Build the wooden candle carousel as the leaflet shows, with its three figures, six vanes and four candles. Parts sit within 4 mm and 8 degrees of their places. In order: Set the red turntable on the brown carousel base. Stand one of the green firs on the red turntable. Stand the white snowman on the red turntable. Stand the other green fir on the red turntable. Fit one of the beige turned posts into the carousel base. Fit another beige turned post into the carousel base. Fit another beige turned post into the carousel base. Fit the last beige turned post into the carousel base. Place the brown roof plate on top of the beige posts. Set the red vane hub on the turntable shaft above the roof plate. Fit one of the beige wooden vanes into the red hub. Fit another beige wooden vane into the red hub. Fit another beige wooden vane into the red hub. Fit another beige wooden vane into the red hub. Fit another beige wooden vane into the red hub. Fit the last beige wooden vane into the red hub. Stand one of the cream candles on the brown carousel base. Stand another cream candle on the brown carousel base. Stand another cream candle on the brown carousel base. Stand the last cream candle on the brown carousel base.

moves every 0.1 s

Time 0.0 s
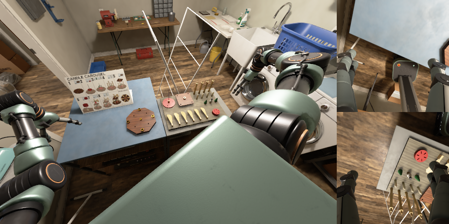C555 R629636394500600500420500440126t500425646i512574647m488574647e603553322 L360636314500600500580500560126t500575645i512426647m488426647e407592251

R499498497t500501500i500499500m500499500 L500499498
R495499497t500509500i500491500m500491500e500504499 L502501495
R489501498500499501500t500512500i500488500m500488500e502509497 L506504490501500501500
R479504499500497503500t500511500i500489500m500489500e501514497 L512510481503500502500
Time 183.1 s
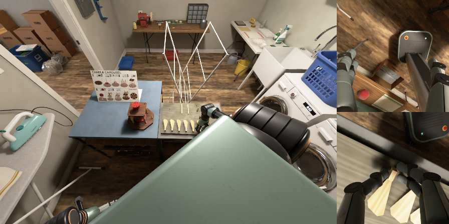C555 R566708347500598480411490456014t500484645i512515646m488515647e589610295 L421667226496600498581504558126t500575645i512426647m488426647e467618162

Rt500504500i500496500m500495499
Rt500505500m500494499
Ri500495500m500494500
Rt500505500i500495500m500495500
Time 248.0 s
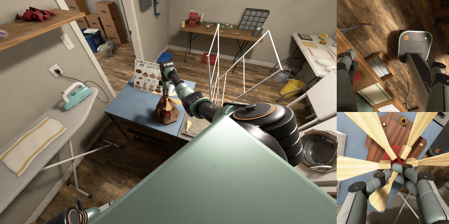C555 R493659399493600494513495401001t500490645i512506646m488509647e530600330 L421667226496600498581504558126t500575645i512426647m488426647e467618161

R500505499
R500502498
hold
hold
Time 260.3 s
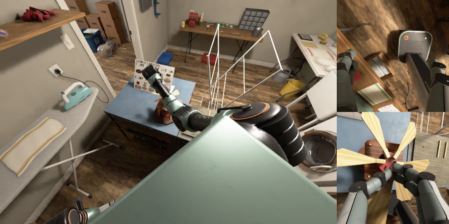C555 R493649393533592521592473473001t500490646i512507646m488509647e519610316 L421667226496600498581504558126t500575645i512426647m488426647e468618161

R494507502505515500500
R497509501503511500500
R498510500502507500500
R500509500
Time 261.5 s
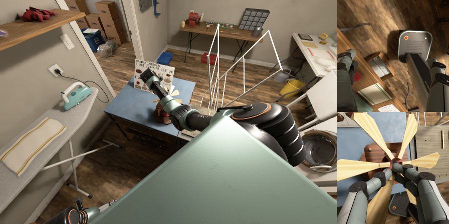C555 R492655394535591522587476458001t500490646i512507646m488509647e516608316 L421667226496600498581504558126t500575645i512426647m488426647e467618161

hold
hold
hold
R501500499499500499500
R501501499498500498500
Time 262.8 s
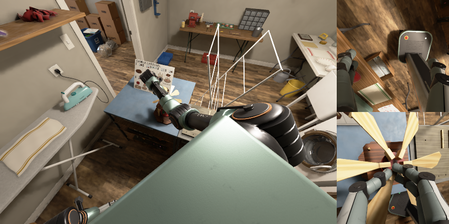C555 R492656394537591520587474458001t500490646i512507646m488509647e515607317 L421667226496600498581504558126t500575645i512426647m488426647e467618161

hold
hold
hold
hold
R501500499
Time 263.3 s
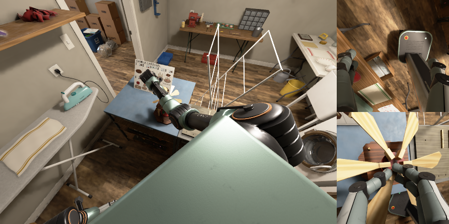C555 R492656394537591520587474458001t500490646i512507646m488509647e515607317 L421667226496600498581504558126t500575645i512426647m488426647e467618161

R501502499
R501504499
R500505499
R500505499
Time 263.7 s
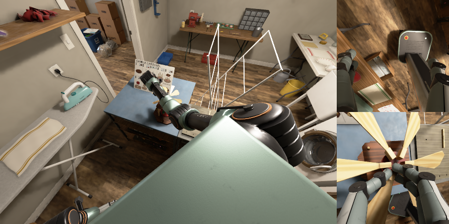C555 R492659394537591520587474458001t500490646i512507646m488509647e515608317 L421667226496600498581504558126t500575645i512426647m488426647e467618161

R500503499
hold
hold
hold
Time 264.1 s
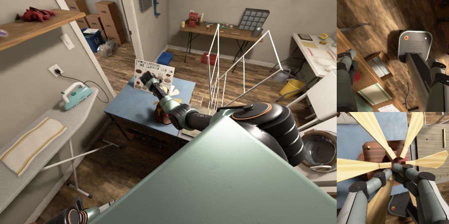C555 R492659394537591520587474458001t500490646i512507646m488509647e515608317 L421667226496600498581504558126t500575645i512426647m488426647e467618162

Rt500505497m500493497
Rt500502499m500498499
Rt500499500i500501500m500501500
Rt500498500i500502500m500502500
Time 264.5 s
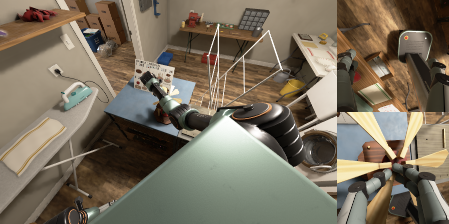C555 R492659394537591520587474458003t500489645i512507645m488511647e515608317 L421667226496600498581504558126t500575645i512426647m488426647e467618162

Rt500496500i500504500m500503500
Ri500504500
Rm500502500
Ri500502500
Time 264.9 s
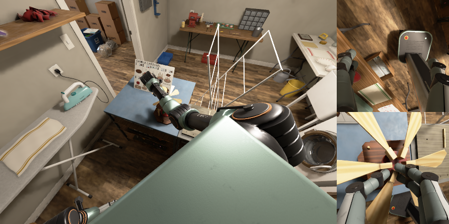C555 R492660394537591520587474458009t500486645i512511645m488513647e515608317 L421667226496600498581504558126t500575645i512426647m488426647e467618161

R501497499i500502501
R501492499
R501485499
R501476499500499500500i500501500
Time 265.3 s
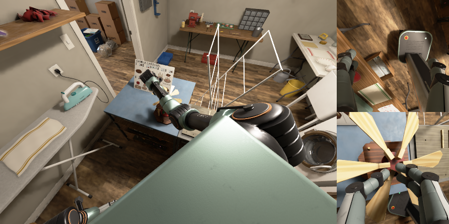C555 R492655394537591520587474458011t500486645i512512646m488514647e515608317 L421667226496600498581504558126t500575645i512426647m488426647e467618161

R504471498499497499500i500501500
R515477496498491496500
R528486494496484493500
R541494491494478490500
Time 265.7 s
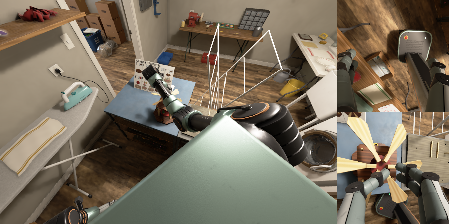C555 R500647392539589523591466476011t500486645i512513646m488514647e520611315 L422667226497600498581504558126t500575645i512426647m488426647e468618161

R549497490493475488500t500496500i500504500m500504499
R552499489492475486500t500493500i500507500m500506499
R553500488491474485500t500494500
R552503488491474485500m500504500
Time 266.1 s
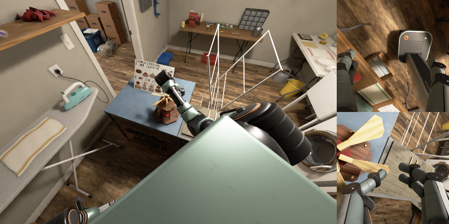C555 R522647388547583530584447516022t500479645i512519646m488519646e537619309 L421667226496600498581504558126t500575645i512426647m488426647e467618161

R550505488490475484500
R548508488489476483500
R548510487488476482500
R546510488488477482500
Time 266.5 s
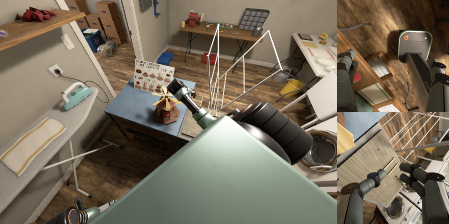C555 R543651383555576535556435552024t500479645i512520646m488520646e558621302 L421667226496600498581504558126t500575645i512426647m488426647e467618162

R546511488487478482500
R545511487486478482500
R543511487486478483500
R543511488486478482500
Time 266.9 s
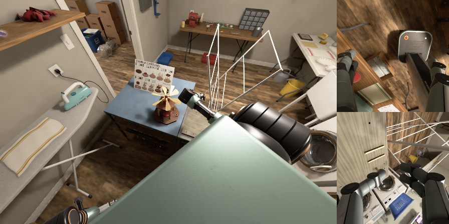C555 R563656378562568540516440578024t500479645i512520646m488520646e577617296 L421667226496600498581504558126t500575645i512426647m488426647e467618162

R541511488486479482500
R538509489486481484500
R534508490487483485500
R525506492490488489500
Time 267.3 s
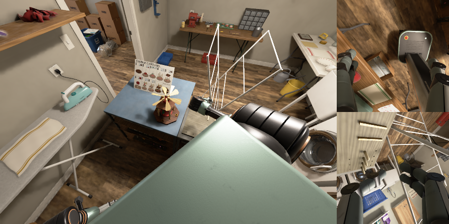C555 R578660374566561544480457588024t500479645i512520646m488520646e592608292 L421667226496600498581504558126t500575645i512426647m488426647e467619162

R516503494493492493500
R506500497
hold
R499499500
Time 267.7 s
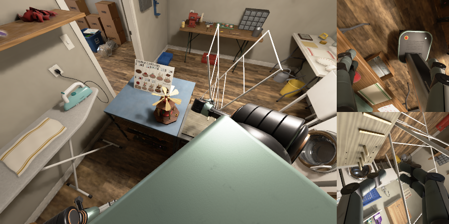C555 R581661373566561545475462589024t500479645i512520646m488520646e596605291 L421667226496600498581504558126t500575645i512426647m488426647e467618162

R500499500
L500500499
R500503499e500505499 L500504499e500505500
R500511499e499513499 L500512499e500512500
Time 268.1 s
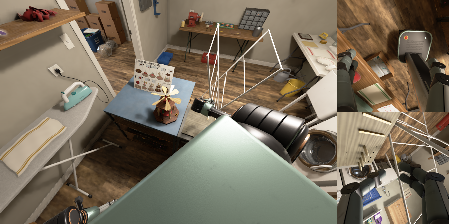C555 R581661373566561545475462589024t500479645i512520646m488520646e596604292 L421667226496600498581504558126t500575645i512426647m488426647e467618162

R500519499e498520499 L500519499e500518500
R499524499e497524497 L499524499e501520500
R499523499e497524497 L499524499e501520500
R499519499e499521499 L500520499e500520500
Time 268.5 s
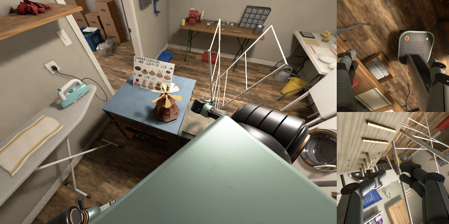C555 R581662373566561545475462589024t500479645i512520646m488520646e595605291 L421669226496600498581504558126t500575645i512426647m488426647e467617162

R500518499e501520500 L500519499e500520500
R500519499e501520500 L500519499e500521500
R500519499e500521500 L500520499e500521500
R500516499e502518501 L500517499e499521500
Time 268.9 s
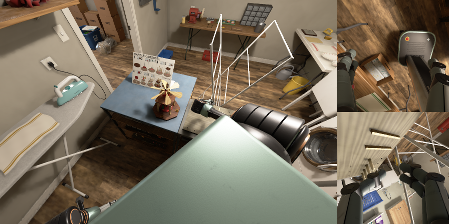C555 R581662373566561545475462589024t500479645i512520646m488520646e595605291 L421669226496600498581504558126t500575645i512426647m488426647e467617162

R500508499e504511503 L499509499e498516500
hold
hold
hold
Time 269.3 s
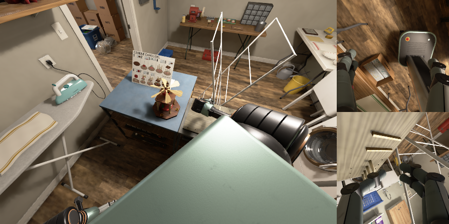C555 R581661373566561545475462589024t500479645i512520646m488520646e596605292 L421667226496600498581504558126t500575645i512426647m488426647e467618162

hold
R500500499500500499500
R505503499498501498500 L500500500
R512506498496502497500
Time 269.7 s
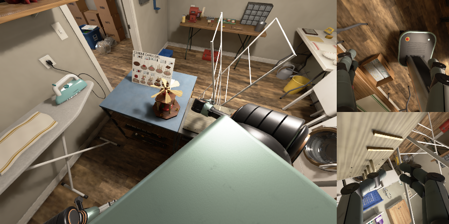C555 R583662373567560543475464590024t500479645i512520646m488520646e596606292 L421667226496600498581504558126t500575645i512426647m488426647e467619162

R524512497493504494500
R534518495490505491500
R539522494488506489500
R542523494488507488500
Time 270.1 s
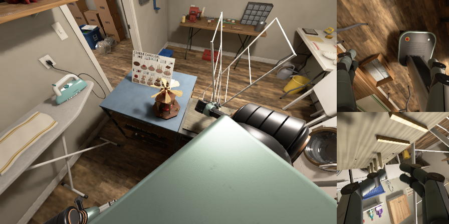C555 R598670371578556528479482596024t500479645i512520646m488520646e594607293 L421667226496600498581504558126t500575645i512426647m488426647e467619162

R541523494488507489500
R536520495489506490500
R527515496491505492500
R516509497495503495500
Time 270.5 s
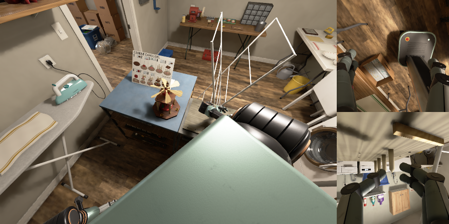C555 R613678368587548513486499599024t500479645i512520646m488520646e587611295 L421667226496600498581504558126t500575645i512426647m488426647e467619162

R507504498498501498500
hold
R500498499
hold
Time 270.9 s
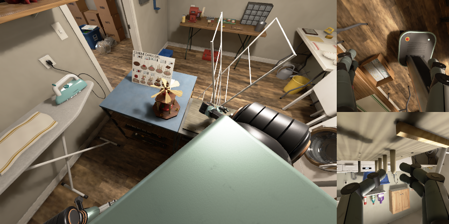C555 R614679368588547512486500599024t500479645i512520646m488520646e585612296 L421667226496600498581504558126t500575645i512426647m488426647e467619162

R500499499
R504502500
R509504502
R515507503
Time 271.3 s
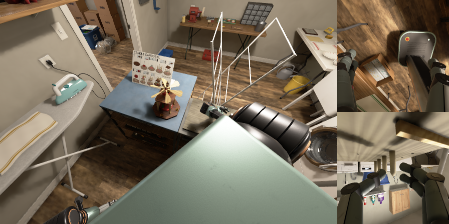C555 R617680369588547512487500599024t500479645i512520646m488520646e585612296 L421667226496600498581504558126t500575645i512426647m488426647e467619162

R518509503
R516508502
R512506501
hold
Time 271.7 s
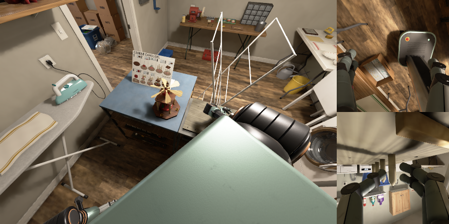C555 R623684370588547512487500599024t500479645i512520646m488520646e584612298 L421667226496600498581504558126t500575645i512426647m488426647e467619162

hold
R500499499
Rt500504500i500496500m500496500
Rt500505500
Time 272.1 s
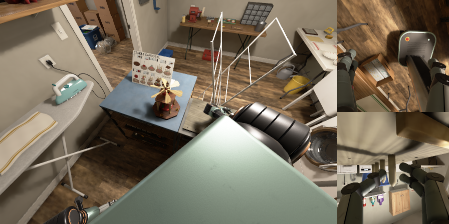C555 R623684370588547512486500599021t500481645i512518646m488518646e584612298 L421667226496600498581504558126t500575645i512426647m488426647e467619162

Rt500505500i500496500m500496500
Rt500505500i500496500m500495500
Rt500505500i500496500
Rt500505500i500496500m500495500
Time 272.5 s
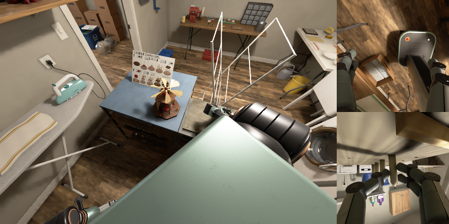C555 R623684370588547512486500599011t500486646i512514646m488514647e584612298 L421667226496600498581504558126t500575645i512426647m488426647e467619162

Rt500501500i500495500m500499500
Rt500502499i500499499m500499499
Rt500505498i500498499m500497499
Rm500497499
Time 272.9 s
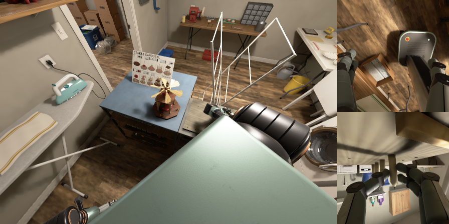C555 R623684370588547512486500599010t500487646i512513646m488514647e584612298 L421667226496600498581504558126t500575645i512426647m488426647e467619162

R500498499
R499496499i500497499m500496499
R499493499
R500489499
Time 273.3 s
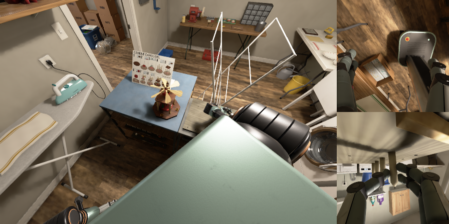C555 R623682370588547512486500599009t500487646i512514647m488513647e585611298 L421667226496600498581504558126t500575645i512426647m488426647e467619162

R500487499
R500489499
R500492499
R499495499
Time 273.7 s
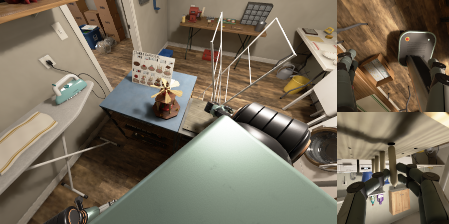C555 R623678370587547512486500599009t500487646i512514647m488513647e589609298 L421667226496600498581504558126t500575645i512426647m488426647e467619162

hold
hold
hold
R499492499
R497487499499498500500
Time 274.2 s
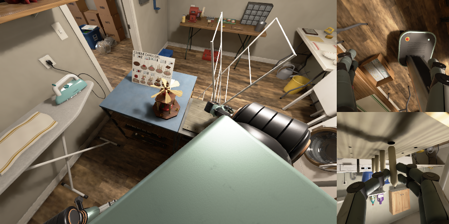C555 R623677370588547512486500599009t500487646i512514647m488513647e590608297 L421667226496600498581504558126t500575645i512426647m488426647e467619162

R489487499497494500500
R479491498496489500500
R470493498496485500500
R463495497495483501500
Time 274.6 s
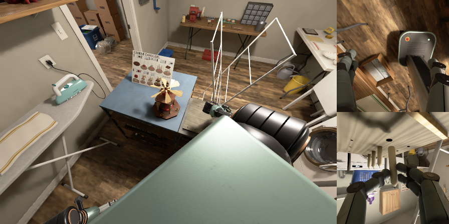C555 R614673370585548523471505596009t500487646i512514647m488513647e594606294 L421667226496600498581504558126t500575645i512426647m488426647e467619162

R460497497495483502500
R459498497495483502500
R458498497496482502500
R458499497497482503500
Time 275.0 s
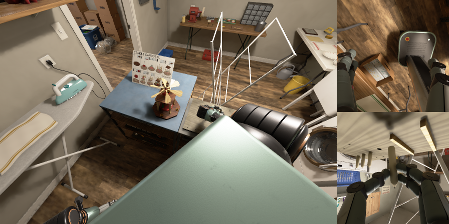C555 R596673369575553540447510584009t500487646i512514647m488513647e594608287 L421667226496600498581504558126t500575645i512426647m488426647e467619162

R458498497497482503500
R457498497497482503500
R456498497498482503500
R456499496499482503500
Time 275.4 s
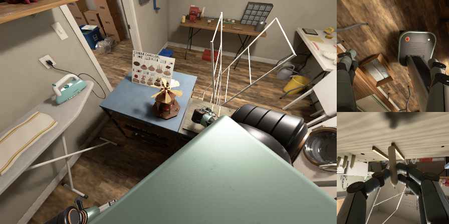C555 R577672369559558556426511567009t500487646i512514647m488513647e592612280 L421667226496600498581504558126t500575645i512426647m488426647e467619162

R456499496499481503500
R455498496499481504500
R456498497499482504500
R455498497499481504500
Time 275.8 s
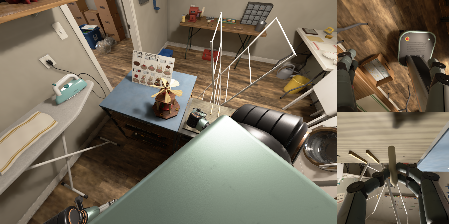C555 R557672368538562569410507544009t500487646i512514647m488513647e587616272 L421667226496600498581504558126t500575645i512426647m488426647e467619162

R455498497500481503500
R454499496501481503500
R454498496502482504500
R455498497502482504500
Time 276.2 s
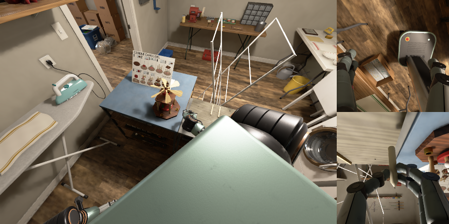C555 R537672367515562577402503518009t500487646i512514647m488513647e581620265 L421667226496600498581504558126t500575645i512426647m488426647e467619162

R453498497502481503500
R452498497503481503500
R453499498504482504500
R451499500504482504500
